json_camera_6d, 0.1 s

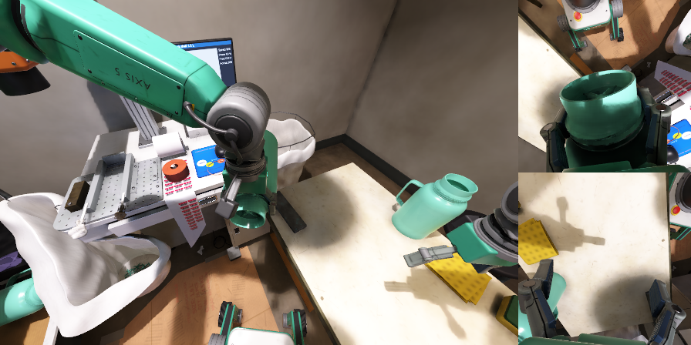R 392 199 372, 1 71 71, -100 -5 7, 116. L -20 79 386, 2 70 71, -100 -5 7, 84. Base. Head 5 45. Camera 641, -1 -70 -71
{"right": {"position": [0.392, 0.199, 0.372], "rotation": [-0.088, 0.706, -0.703, -0.996, -0.053, 0.071], "gripper": 0.116}, "left": {"position": [-0.020, 0.079, 0.386], "rotation": [-0.089, 0.708, -0.701, -0.996, -0.051, 0.074], "gripper": 0.084}, "base": [0.000, 0.000, 0.000], "head": [0.088, 0.785]}

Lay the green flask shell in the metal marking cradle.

{"right": {"position": [0.390, 0.200, 0.370], "rotation": [-0.088, 0.708, -0.701, -0.996, -0.052, 0.073], "gripper": 0.116}, "left": {"position": [-0.022, 0.080, 0.384], "rotation": [-0.090, 0.710, -0.698, -0.996, -0.051, 0.076], "gripper": 0.075}, "base": [0.045, 0.016, 0.117], "head": [0.088, 0.784]}
